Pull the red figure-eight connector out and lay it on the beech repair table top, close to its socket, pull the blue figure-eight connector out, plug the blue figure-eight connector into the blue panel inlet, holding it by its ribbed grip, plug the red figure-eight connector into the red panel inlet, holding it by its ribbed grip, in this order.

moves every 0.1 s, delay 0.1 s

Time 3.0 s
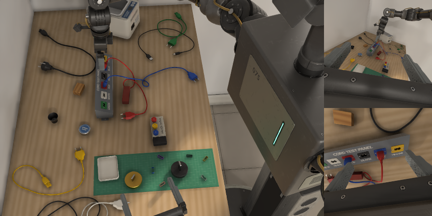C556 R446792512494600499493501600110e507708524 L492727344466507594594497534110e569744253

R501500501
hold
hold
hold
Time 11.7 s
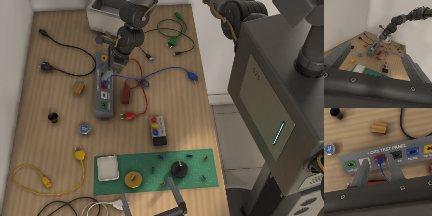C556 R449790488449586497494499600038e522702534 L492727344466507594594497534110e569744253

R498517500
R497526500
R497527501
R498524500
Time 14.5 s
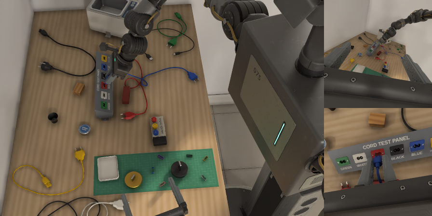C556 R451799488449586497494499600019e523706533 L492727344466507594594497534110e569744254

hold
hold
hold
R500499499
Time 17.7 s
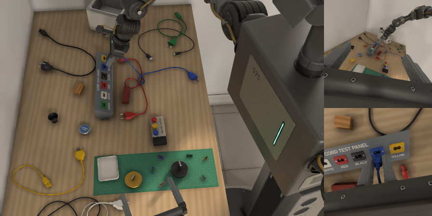C556 R449801512457590498493499600019e524699535 L492727344466507594594497534110e569744253

R497506500
R497506500
R497507500
R496508500
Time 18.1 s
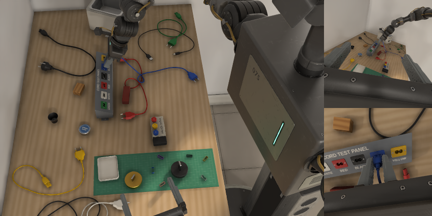C556 R448803512457590498493499600019e523702534 L492727344466507594594497534110e569744253

R495510500
R494513500
R493516500
R493516500
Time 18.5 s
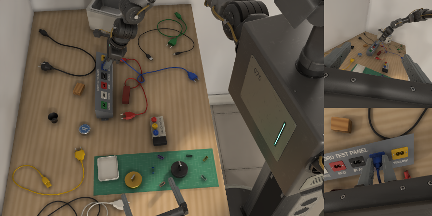C556 R447805512456590498493499600019e523705533 L493726344466507594594498534110e569744254

R493516500
hold
R497508500
R499504501
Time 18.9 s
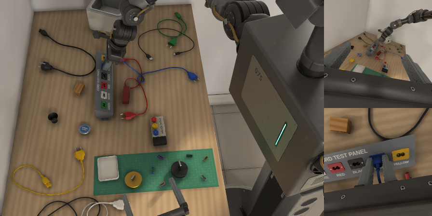C556 R446806512456590498494499600019e522707533 L493726344466507594594498534110e569744254

R500501501
R501499500
R501498500
hold
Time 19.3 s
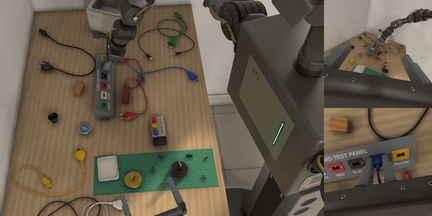C556 R446806512457590498493499600019e523706533 L492727344466507594594497534110e569744253

hold
R500498500500500500519
hold
hold
hold
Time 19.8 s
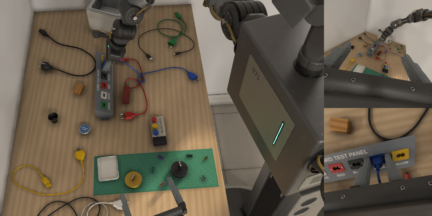C556 R446806512457590498494499600038e523705533 L492726344466507594594497534110e569744253

hold
hold
hold
R505491500
R510481500
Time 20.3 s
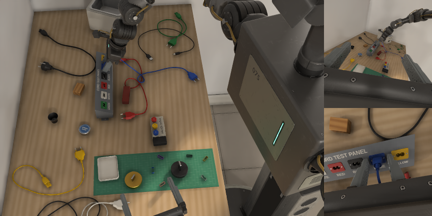C556 R446806512457590498494499600038e523704533 L492727344466507594594497534110e569744253

R515468502500500501500
R520462504500499502500
R526465514499499507500
R529476522498498513500e513445504
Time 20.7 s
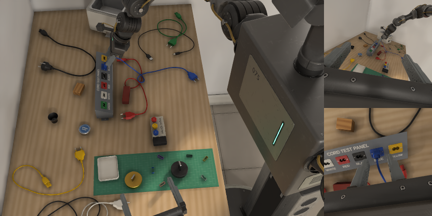C556 R453794513455589498493499600038e526686537 L492727344466507594594497534110e569744254

R530489530497498517500
R527498532497498519500
R522512530498498520500
R516524524498498520500
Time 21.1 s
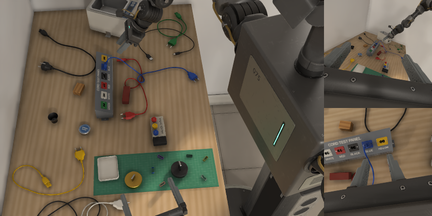C556 R464790524436577494491500600038e529679537 L493726344466507594594497534110e569744253

R510535515498498517500
R504540506499498514500
R500534501499499510500
R500524499500500506500
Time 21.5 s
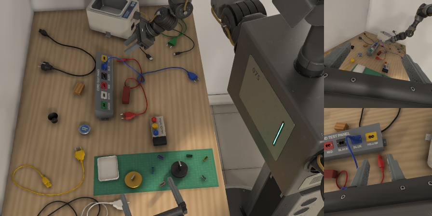C556 R467803529422562491488500599038e531700537 L492727344466507594594497534110e569744253

R500512499500500503500
hold
hold
hold
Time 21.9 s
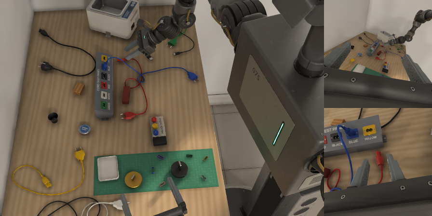C556 R467807529420559490488500599038e532705537 L492727344466507594594497534110e569744253

R496507500500499500500
R492514500500498500500
R491518499500498500500
R493516499
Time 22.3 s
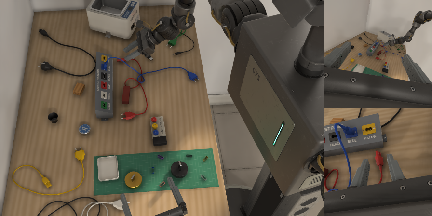C556 R465810529420559489487500599038e532710535 L492727344466507594594497534110e569744253

R495513499
R496511499
hold
R499502500
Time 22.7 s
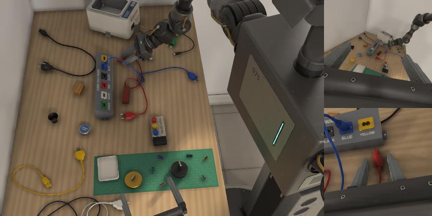C556 R463816529420559489486500599038e532714534 L492727344466507594594497534110e569744253

hold
R500500500500500500462
hold
hold
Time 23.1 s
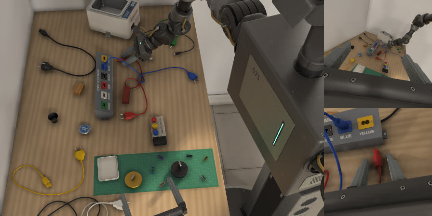C556 R463816529420559489486500599030e532714534 L492727344466507594594497534110e569744253

hold
hold
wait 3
R500494500503498499500
R500488500506496497500
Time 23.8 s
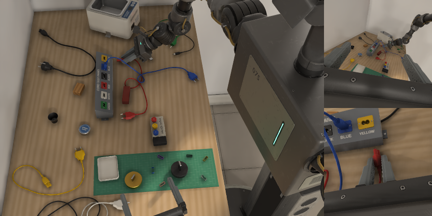C556 R463816529420559489486500599016e531714534 L492727344466507594594497534110e569744253

R501479501510494495500
R502474500512493494500
R502469501514492493500
R501467501515491492500
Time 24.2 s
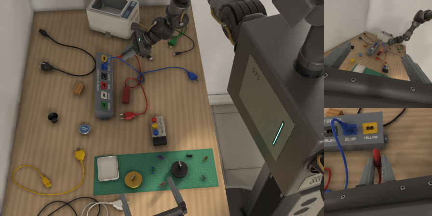C556 R464808529425565491478487597016e530699537 L492727344466507594594497534110e569744253

R502467501516491492500
R502467500516491492500
R502467500515491492500
R501467501516491492500
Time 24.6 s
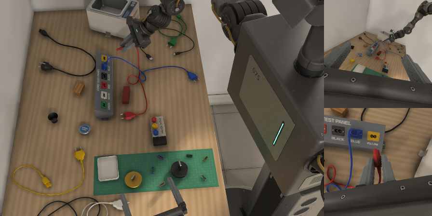C556 R464795529433574498464470589016e530681538 L492727344466507594594497534110e569744253

R500471497516491492500
R498475492516491492500
R496481484515491491500
R494487478515491491500
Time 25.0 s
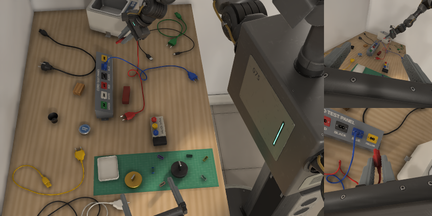C556 R464784527441580507450457575016e530670536 L492727344466507594594497534110e569744253

R492493470516491492500
R491498465516491492500
R490500462516491492500
R490500462516491492500
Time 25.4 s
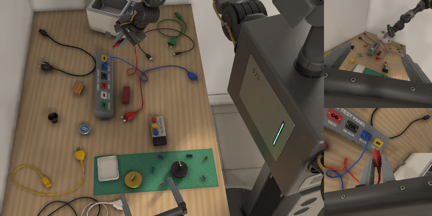C556 R461781515449584517436449558016e527679537 L492727344466507594594497534110e569744253

R491501463515492492500
R491501465515492492500e468577479
R492501471512494494500e464555475
R492499480509496497500e467525478
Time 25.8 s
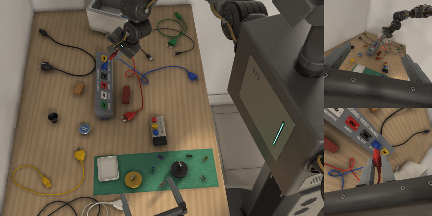C556 R457781502455585528425447540016e518704531 L492726344466507594594497534110e569744253

R495501485506497497500e472507483
R498502488504498497500e473492485
R498501490504498497500e472484485
R498501489504498498500e471480484
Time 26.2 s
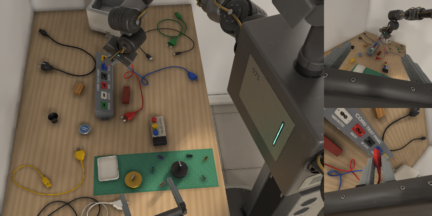C556 R455781496456584533422447532016e507703525 L492727344466507594594497534110e569744253

R497500490504498498500e472479482
R497504487507496496500e464480473
R495509484512494494500e451481457
R495516485516492493500e446486445
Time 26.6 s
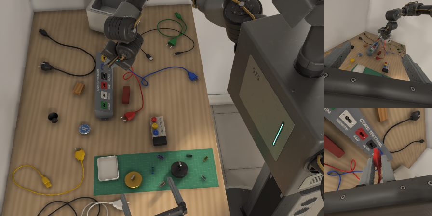C556 R454782491458583537418448524016e492696514 L492726344466507594594498534110e569744254

R495522491517491492500e454494444
R497527497516491492500e466504451
R498529500514492493500e475512459
R500525502511494495500e484516469
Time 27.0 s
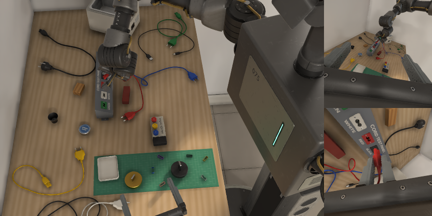C556 R452791488461577550412453503016e477696494 L492727344466507594594497534110e569744254

R501518502507496496500
R501510501504497498500
R501504500502499499500
hold
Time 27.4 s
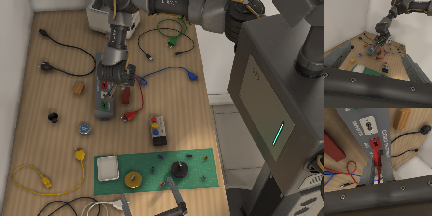C556 R452798489462574555410458494016e475700489 L492727344466507594594497534110e569744254

hold
R500500500
hold
R500500500498503500500
R500500500497507500500
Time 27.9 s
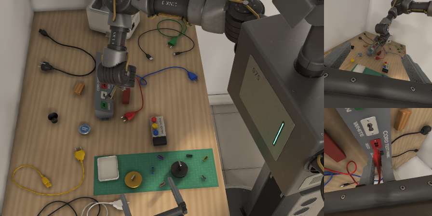C556 R452798488462574555409458495016e475700489 L492727344466507594594497534110e569744253

R500500500495511499500
R500500500493514499500
R500499500492517499500
R500500500492518499500
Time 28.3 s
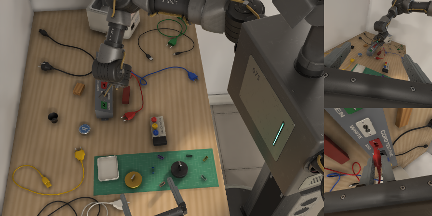C556 R452798488473579555410459515016e476699491 L492727344466507594594497534110e569744253

R499500499492518499500
R499500499491518499500
R500500499492516499500
R500500500493514499500
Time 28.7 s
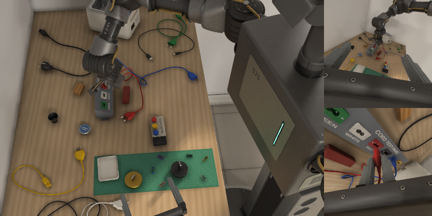C556 R452798488487586550416463541016e477697494 L492727344466507594594497534110e569744253

R500500500495511500500
R500500499496507500500
R500500499498504500500
hold
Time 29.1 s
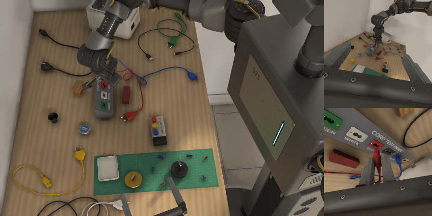C556 R452798488493588546421466552016e478697495 L492727344466507594594497534110e569744253

hold
hold
R499503501501498499500
R498505502502497499500
R497507502
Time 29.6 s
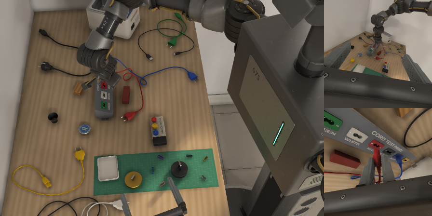C556 R451799488493588547421467551016e478698494 L492727344466507594594497534110e569744253

R496506500
R497507500
R497508500
R496510501
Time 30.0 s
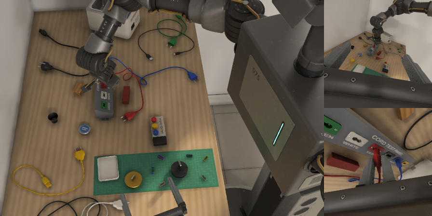C556 R450802488493588548420466550016e477700493 L492727344466507594594497534110e569744253

R495512501499499500500
R494515501
R494516502
R494516502498500501500
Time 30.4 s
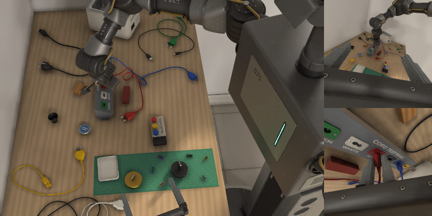C556 R449804488492587548420466549016e476702491 L493726344466507594594498534110e569744254

R495513502
R497508501498500500500
R499503501499501499500
R500500500
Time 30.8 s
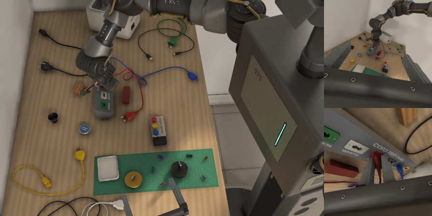C556 R448805488492587548420466549016e477702491 L493727344466507594594498534110e569744254

R501498500500501500500
R501497500
hold
hold
